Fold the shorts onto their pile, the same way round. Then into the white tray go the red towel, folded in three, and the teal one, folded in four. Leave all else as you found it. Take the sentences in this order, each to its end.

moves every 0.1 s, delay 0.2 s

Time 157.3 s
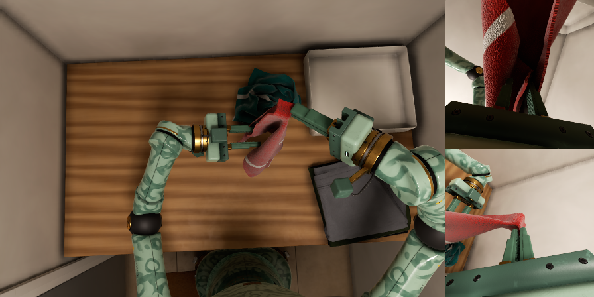C582 R529650287425537555470407522004e610683227 L521710284598518505495500600026e443746225

hold
hold
L499500500500499500487
L499500501501499500490
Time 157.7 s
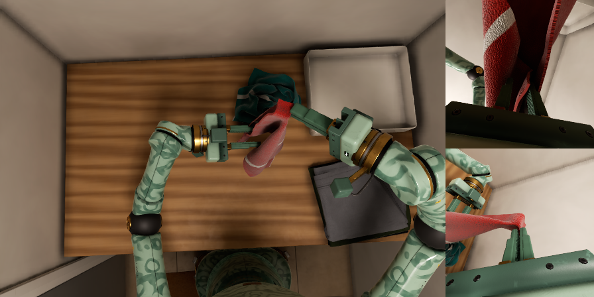C582 R529650287425537555470407522004e610683227 L521710284598518505495500600026e443746225

L499499501501500499491
L499500500500500499492
L499499498500500500491
hold
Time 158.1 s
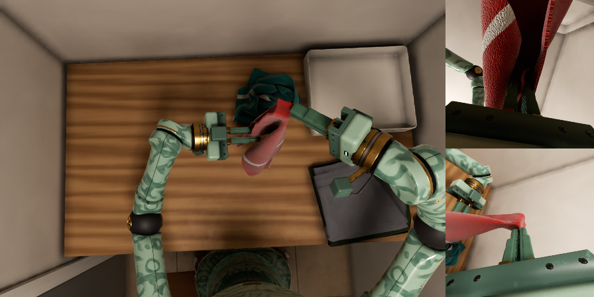C582 R529650287425537555470407522004e610683227 L521710285598517506494500600006e443745225

L498499497
hold
hold
hold
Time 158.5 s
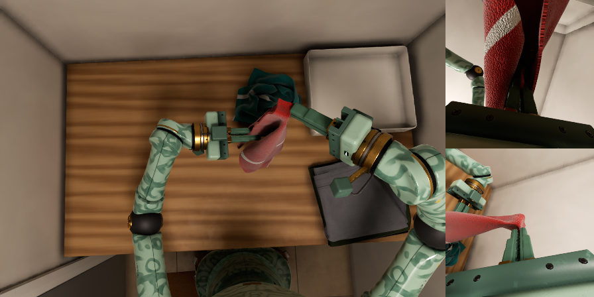C582 R529650287425537555470407522004e610683227 L521710285598517505495500600004e444745225

hold
hold
hold
hold
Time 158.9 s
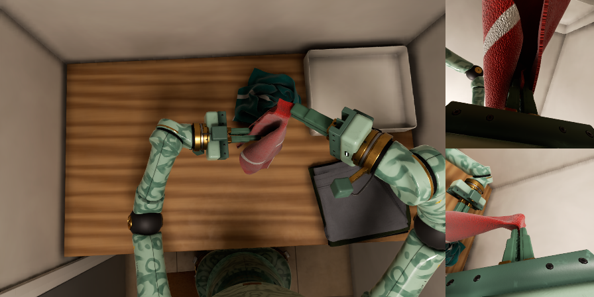C582 R529650287425537555470407522004e610683227 L521710285598517506494500600004e444745225

hold
hold
hold
hold
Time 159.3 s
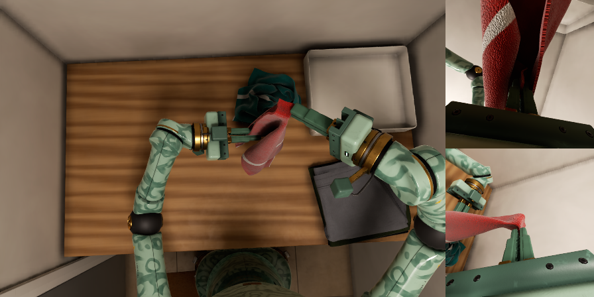C582 R529650287425537555470407522004e610683227 L521710285598517505495500600004e444745225

hold
hold
hold
hold
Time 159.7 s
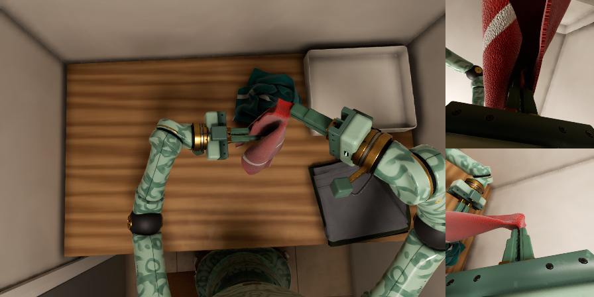C582 R529650287425537555470407522004e610683227 L521710285598517505495500600004e444745225

hold
hold
hold
hold
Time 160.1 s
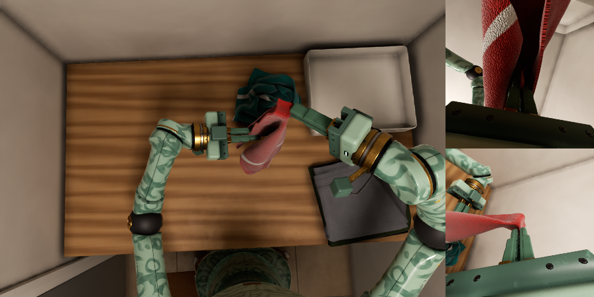C582 R529650287425537555470407522004e610683227 L521710285598517505495500600004e444745225

hold
hold
hold
hold
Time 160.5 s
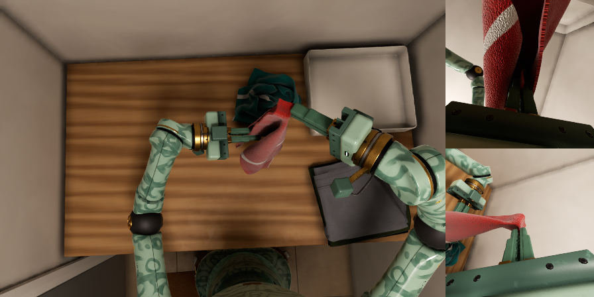C582 R529650287425537555470407522004e610683227 L521710285598517506494500600004e444745225

hold
hold
hold
hold
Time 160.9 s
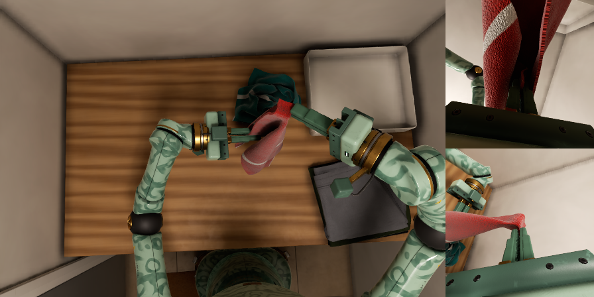C582 R529650287425537555470407522004e610683227 L521710285598517505495500600004e444745225

hold
hold
hold
hold
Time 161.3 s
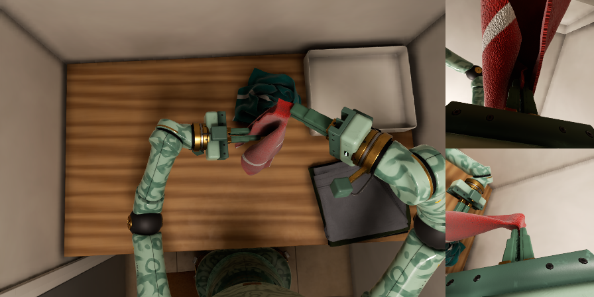C582 R529650287425537555470407522004e610683227 L521710285598517505495500600004e444745225

hold
hold
hold
hold
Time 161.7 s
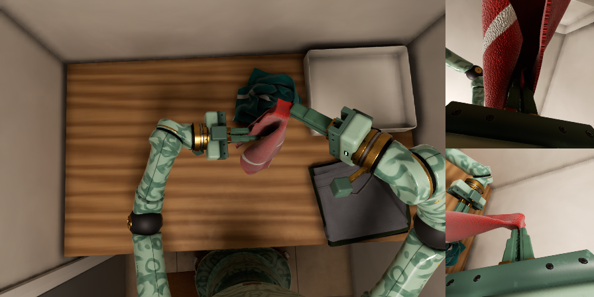C582 R529650287425537555470407522004e610683227 L521710285598517505495500600004e444745225

hold
hold
hold
hold
